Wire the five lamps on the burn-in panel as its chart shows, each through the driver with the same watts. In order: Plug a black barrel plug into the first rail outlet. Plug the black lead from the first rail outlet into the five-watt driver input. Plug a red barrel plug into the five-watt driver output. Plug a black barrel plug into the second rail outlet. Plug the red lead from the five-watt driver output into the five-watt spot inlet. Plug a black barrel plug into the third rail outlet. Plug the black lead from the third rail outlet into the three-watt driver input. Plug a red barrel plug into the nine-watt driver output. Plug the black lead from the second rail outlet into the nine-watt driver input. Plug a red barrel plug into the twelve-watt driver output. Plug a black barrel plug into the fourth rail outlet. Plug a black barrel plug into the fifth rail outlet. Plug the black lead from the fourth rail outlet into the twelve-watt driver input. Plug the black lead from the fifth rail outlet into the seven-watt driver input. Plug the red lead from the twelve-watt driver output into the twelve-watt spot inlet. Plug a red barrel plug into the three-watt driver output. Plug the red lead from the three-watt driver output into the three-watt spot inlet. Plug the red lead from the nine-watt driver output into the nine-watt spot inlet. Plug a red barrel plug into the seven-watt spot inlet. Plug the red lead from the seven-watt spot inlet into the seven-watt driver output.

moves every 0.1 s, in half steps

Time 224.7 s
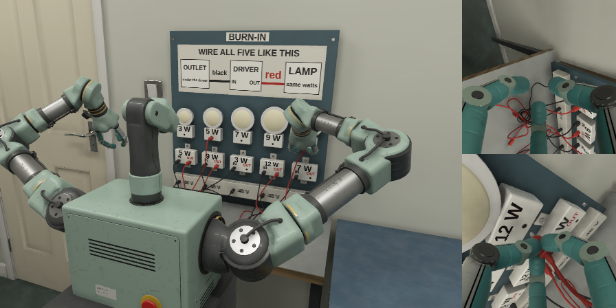C516 R563570526527562574479579442004t500494643i511504645m488504644e583545423 L395574548519583552492449586024t500520646i517490647m483490647e335561482

Ri474493483
hold
Ri475493483
hold
Rt500506497
Ri474493483
R501496502502498499500
R503496508502496499500
R505496515502494499500
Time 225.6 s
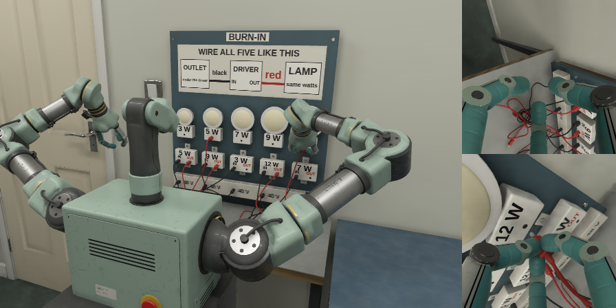C516 R563570526527561574479579442004t500494643i511504645m488504644e584546423 L395574548519583552492449586024t500520646i517490647m483490647e335561482

R508498516t500506497
R507498519m526494483
R508498516
R505496513t500505497
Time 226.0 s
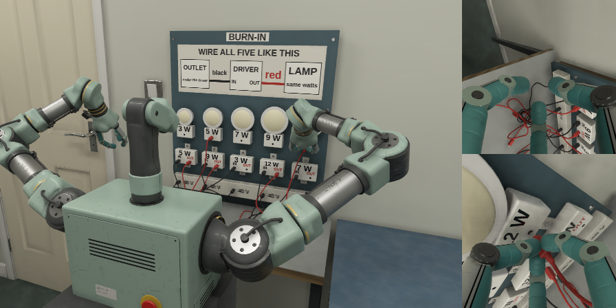C516 R564570529525561575481579442004t500494643i511505645m488505645e583547424 L395574548519583552492449586024t500520646i517490647m483490647e335561482

Ri474493483
Rm526494484
hold
Rt500504498i474493483
hold
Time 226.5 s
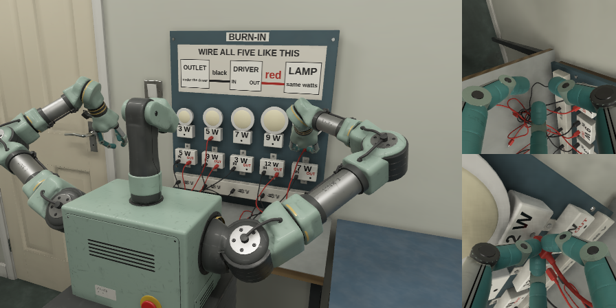C516 R565570530525561575480579442004t500494643i511505645m488505645e583547425 L395574548519583552492449586024t500520646i517490647m483490647e335561482

hold
R505500507m526494483
R506500511t500506497i470491478m530491479
R505500515i470490477m531491478
R506500517i471491479m530491479
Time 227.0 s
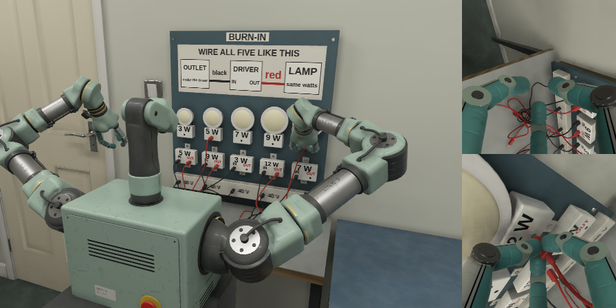C516 R565570531525561575480579442004t500495642i510505645m488506644e583547426 L395574548519583552492449586024t500520646i517490647m483490647e335561482

R507500519m529492480
R509502518
Rt500504498
R506502511
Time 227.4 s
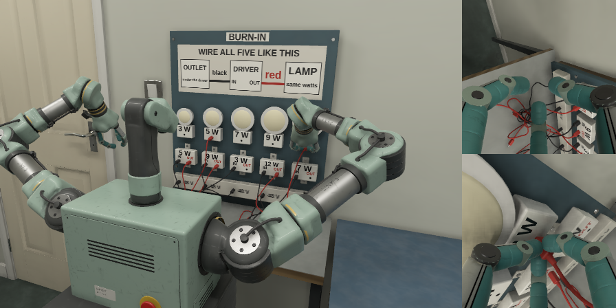C516 R565570532525561575481579442004t500496642i511506645m488506644e582547427 L395574548519583552492449586024t500520646i517490647m483490647e336561483

Rm529491480
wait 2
R501500504t500502499i484494491m516494491 L521514488501504504500
R499498498t500499500i499500500m501500500 L540528475503510508500
R501498496t500498500i501501500m499501500 L555540465508528516500
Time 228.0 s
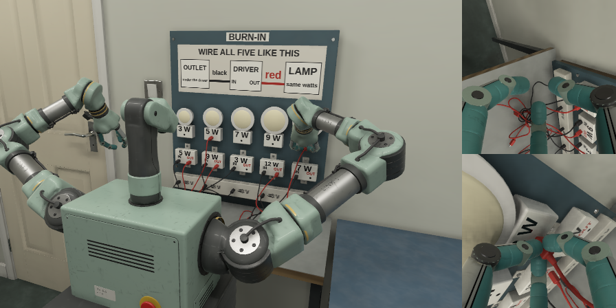C516 R565570532525561575481579442005t500496642i512507645m488507645e582547427 L397575547519583552494448585024t500520646i517490647m483490647e336562483

R499498492t500497500i501501500m498501500 L558542460511544526500
R496492482t500496501i502501500m497502500 L555540459514560533500
R491482469 L551536460516568539500
R486470456500500500500t500498500i501502499 L546534462517572541500e506494504
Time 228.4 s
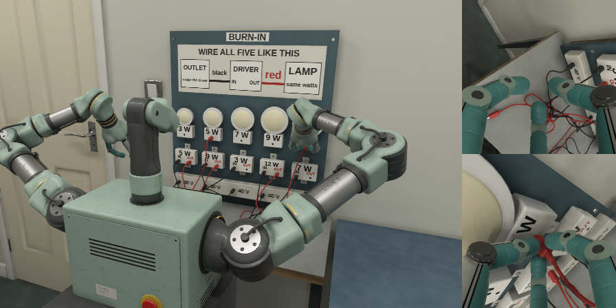C516 R565570531525561575481579442011t500492643i514508645m485508645e583546425 L405582542520583552520445581024t500520646i517490647m483490647e336563484

R483460447498500501500t500495501i501501500m501500500 L543530467518574543500
R479452431492500503500t500493502i501501501m500500501 L540528469518572543500
R479442418485500505500t500492503i502501501m499501501 L538528471518572543500
R482434402477500508500t500494502i502501501 L537526474517572541500
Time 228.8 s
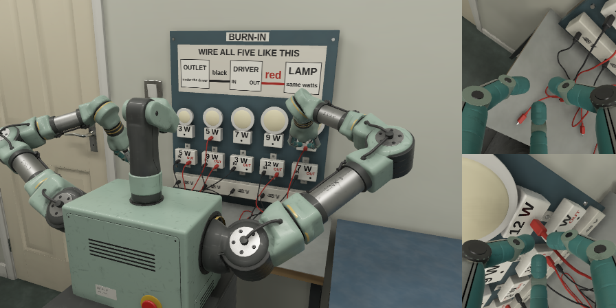C516 R562563521525563573480577440018t500485645i516509646m484509646e583542419 L413587536521583552565448555024t500520646i517490647m483490647e337561485

R489430393473500508500t500496502m499501501 L535524474519574540500
R506432387469502509500e483450440 L533524475519572542500
R525440389469502509500e484456440 L533524475519572542500
R545454403471502508500 L533524475519572542500
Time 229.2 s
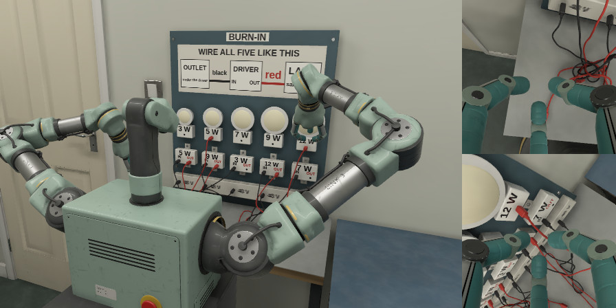C516 R561554506522573564477568431023t500481647i517510646m483510646e581535410 L418591533523582552589460524024t500520646i517490647m483490647e339560486

R560468419476500509500 L533522475519572542500
R563482439481500507500 L534522477521572541500
R556490456487500505500 L532524478521572541500e514486510
R539494473 L532524478521572541500
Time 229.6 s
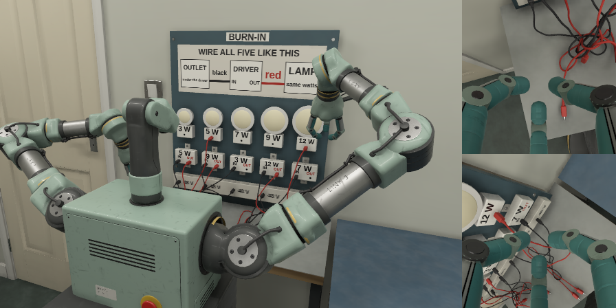C516 R571549493519582554473557422023t500481647i517510646m483510647e581534403 L424596529524582552596485478024t500520646i517490647m483490647e341559488

L532524476521572541500
L532524478521572541500
L530526478521572541500
L533526479518572543500
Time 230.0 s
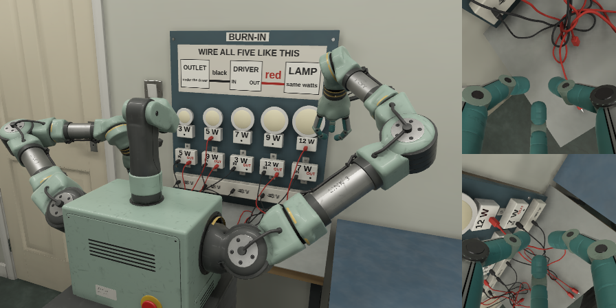C516 R574549491518583552473556421023t500481647i517510646m483510647e582534402 L429600526526582551581510442024t500520646i517490647m483490647e344557490

L533526479516574543500
L533526479513574542500e532476518
L534530481511574543500
L536532481512574540500
